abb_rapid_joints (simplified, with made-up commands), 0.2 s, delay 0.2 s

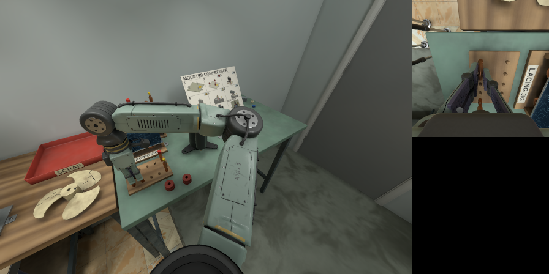R joints 32 104 -76 119 110 -95 -24, 573 198 57, -1 -1 -100, 92 40 -1, 9. Torso joints 592. Base. Head -9 39. Camera 241 -13 483, 77 -12 -63, -15 -99 0
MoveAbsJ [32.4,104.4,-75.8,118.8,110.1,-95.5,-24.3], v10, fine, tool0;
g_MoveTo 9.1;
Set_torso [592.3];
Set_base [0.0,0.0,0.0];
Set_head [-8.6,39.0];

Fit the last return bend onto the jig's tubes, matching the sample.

MoveAbsJ [32.5,106.4,-72.8,116.5,113.1,-97.7,-23.2], v150, fine, tool0;
g_MoveTo 7.7;
